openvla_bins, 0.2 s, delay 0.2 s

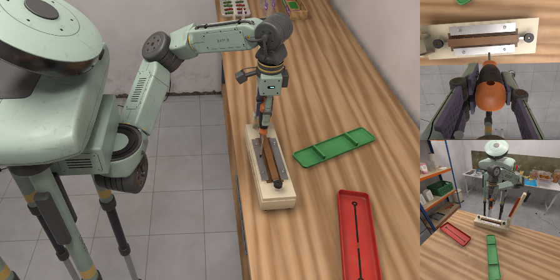R 151 -69 1009, 2 74 68, 1 68 -74, 31. Base. Camera 889, -1 -73 -68

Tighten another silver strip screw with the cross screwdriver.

126 120 137 127 68 72 46 128 128 128
